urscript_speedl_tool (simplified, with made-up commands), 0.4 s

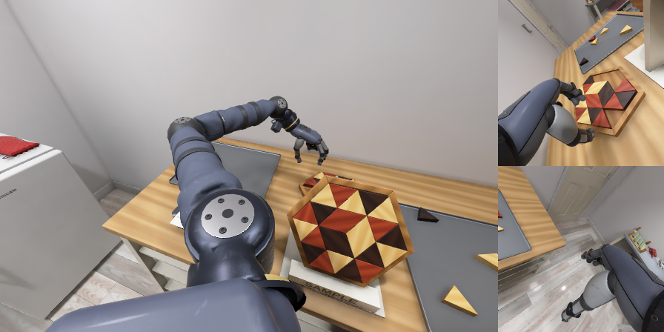R 577 184 -202, 0 100 0, 98 0 18, 96, tips 15 -12 123, 21 106 124, 4 106 125, -13 107 122, -28 104 102. L 220 392 552, 18 98 -7, -93 19 33, 55, tips 15 -12 124, 24 -82 126, 6 -82 125, -10 -40 65, -21 -39 59. Base. Head 80 37. Camera 525, 0 61 80, 100 0 0

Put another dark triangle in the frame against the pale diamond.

right: speedl(in_tool([0.000, 0.000, 0.000, 0.00, 0.00, 0.00]), a=5)
right: rq_move(0)
right: set_thumb([0.000, 0.000, 0.000])
right: set_index([0.000, 0.000, 0.000])
right: set_middle([0.000, 0.000, 0.000])
right: set_ring([0.000, 0.000, 0.000])
right: set_little([0.000, 0.000, 0.000])
left: speedl(in_tool([-0.130, 0.185, -0.071, -0.06, -0.25, -1.32]), a=5)
left: rq_move(110)
left: set_thumb([0.000, 0.000, 0.000])
left: set_index([-0.002, 0.000, 0.000])
left: set_middle([0.000, 0.000, 0.000])
left: set_ring([0.000, 0.000, 0.000])
left: set_little([0.000, 0.000, 0.000])
set_base([0.000, 0.000, 0.000])
set_head([0.00, 0.00])
